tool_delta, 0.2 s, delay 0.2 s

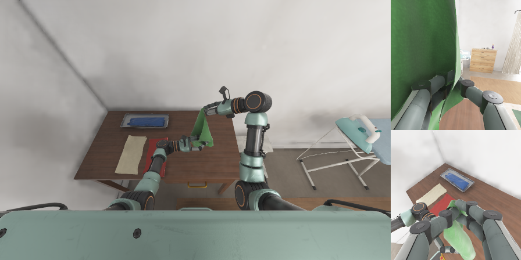R 49 446 423, -68 60 42, 63 20 75, 0, tips 0 -3 145, 12 7 148, -12 6 146. L 54 639 366, 99 0 17, 17 0 -99, 0, tips 0 5 146, 12 -4 147, -12 -5 147. Base. Head 0 55. Camera 1693, 0 82 57, 100 0 0

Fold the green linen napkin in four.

R499500499500500500500t500512494i500487494m500491496 L504504495501498502500t500484492i500513494m500514494 B500500500 E500500
